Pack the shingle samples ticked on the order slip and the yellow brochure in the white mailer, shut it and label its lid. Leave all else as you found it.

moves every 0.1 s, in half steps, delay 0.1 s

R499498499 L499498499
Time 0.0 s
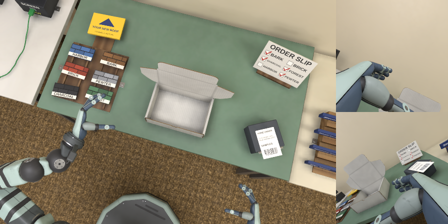C576 R556756237418513556557507582081t513490603i518589604m503590605r489590602e564757120 L453707303594511532529523407081t513510603i518411604m503411605r489410602e352729252

R499494499 L499494499
R499480499e501482501 L499480499e501482501
R499462499e501464501 L499462499e501466501
R499450499e501454501 L499448496e501454501
R499448499e501454501 L499448496e503452503
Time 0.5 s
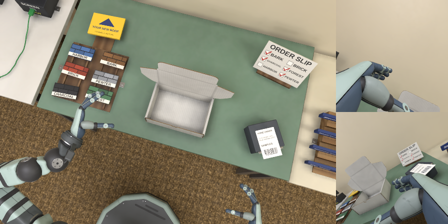C576 R556751237418513556557507582081t513490603i518589604m503590605r489590602e564753120 L453701303594512532529523407081t513510603i518411604m503411605r489410602e352726253

R500454497e500454500 L499454499e500456500
R499468499e499458499 L499470499e496462496
R499486499
hold
hold
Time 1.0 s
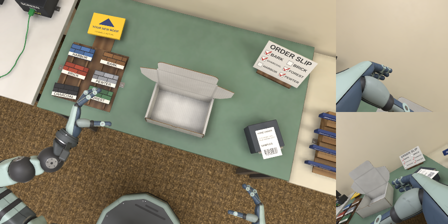C576 R556742237418513556557507582081t513490603i518589604m503590605r489590602e564743120 L453693302594511532529523407081t513510603i518411604m503411605r489410602e352715252

hold
L499496499
B501501500
B505506497
B514516492
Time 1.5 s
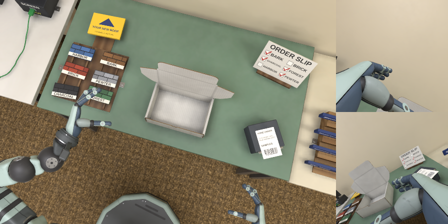C576 R556743237418513556557507582081t513490603i518589604m503590605r489590602e564743120 L453693303594512532529523407081t513510603i518411604m503411605r489410602e352716253

B524526486
B532536482
B538542479
B542546477
B544547476
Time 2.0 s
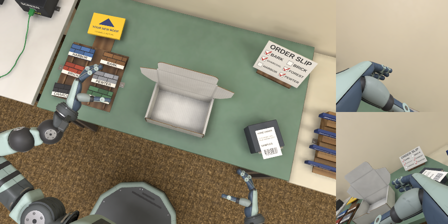C576 R551743251421513561562507578081t513490603i518589604m503590605r489590602e554743132 L453693323596512526523522405081t513510603i518411604m503411605r489410602e349716275

B542546476
B539543477
B532536481
B525528486
B516518491
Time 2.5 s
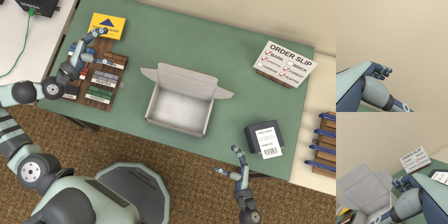C576 R547743271427513567568507573081t513490603i518589604m503590605r489590602e540743152 L454694351598512519516522404081t513510603i518411604m503411605r489410602e348716312

B507508496
hold
hold
hold
hold
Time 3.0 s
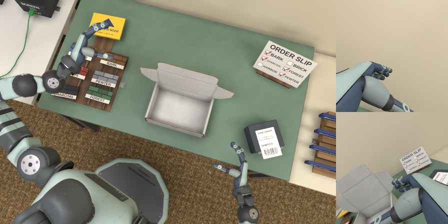C576 R547743273427512568569507573081t513490603i518589604m503590605r489590602e537744156 L455693353598511518515523404081t513510603i518411604m503411605r489410602e348716319

hold
hold
hold
hold
Lm500501500
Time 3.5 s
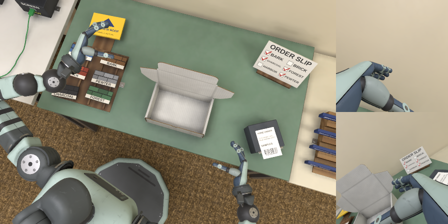C576 R547743273427513567568507573081t513490603i518589604m503590605r489590602e537743157 L455693354598512518515523404081t513510603i518411604m503411605r489410602e348716320

Li498500500m500513500r500507501
Li497500500m500540488r500532497
Li496500500m501546471r501553476
Li497500500m502536460r502547460
Lm502516469r501524458
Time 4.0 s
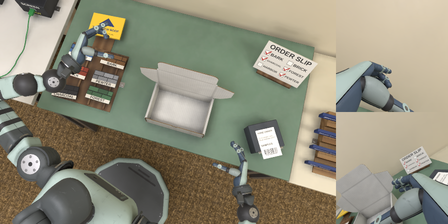C576 R547743273427513567568507573081t513490603i518589604m503590605r489590602e537743157 L455693354598512518515523404068t513510603i515411604m503448594r490443598e348716320

Li499500500r501505475
Lm500501495r501499491
Lm500500498r500499497
L494510500500502503500t500497501i500503501
L489530502498504510500t500495501i500504501r500500499
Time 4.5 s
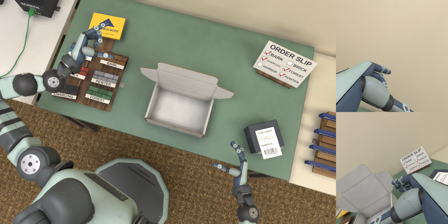C576 R547743273427513567568507573081t513490603i518589604m503590605r489590602e537743157 L455693354598512517514523404061t513511603i513411604m505463563r491466556e348716320

L480554505496506517500t500496501i500504501
L473572506496508525500t500496501i500504501
L469586507494510529500t500496500i500504500
L467592508496510531500t500488502i500512502m500500499r500500499
L467596508494510532500t499500500i500501500m500501500r500501500
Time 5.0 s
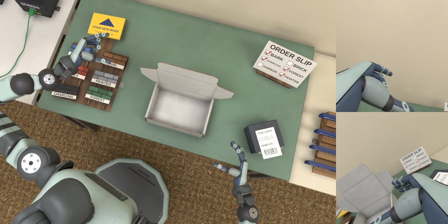C576 R546743273427513567568507573081t513490603i518589604m503590605r489590602e537743157 L450709355595529511505521402052t513505605i513418605m505463562r492466556e340718312

L467596508494510532500t500499499i500500499m500500501
L467596508494512532500t500489500i500512500m500500499r500500499
L470594509494512532500t500502499i500499499m500499500r500499500
L470594509493510531500t500500499i500499500
L470596509494510532500t500506499i500492499m500500501
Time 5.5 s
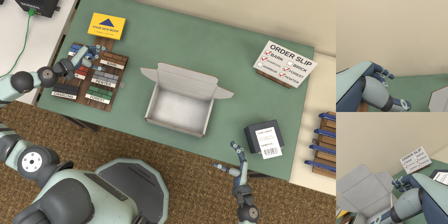C576 R546743273427513567568507573081t513490603i518589604m503590605r489590602e537743157 L441737358582557499488515402040t513497605i513426606m505463562r492466555e335720305

L468596510494510532500
L468598510494510532500
L471596507496510531500
L473590506494510529500
L476576506495508527500
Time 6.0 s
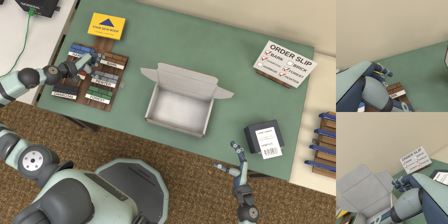C576 R546743274427513567568507573081t513490603i518589604m503590605r489590602e537743157 L432763360562578490476506403047t513501604i513420605m505463563r492466556e336720306

L480560505496506520500
L487538504498504513500
hold
L499502499
hold
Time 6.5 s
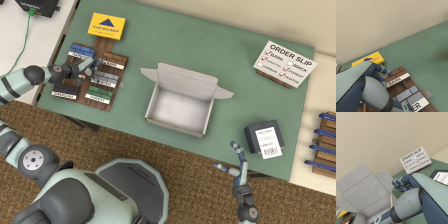C576 R546743274427513567568507573081t513490603i518589604m503590605r489590602e537743157 L429775361551585485472500404047t513501604i513420605m505463563r492466556e338721309

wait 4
L497496497
hold
L499498499
hold
L499502499
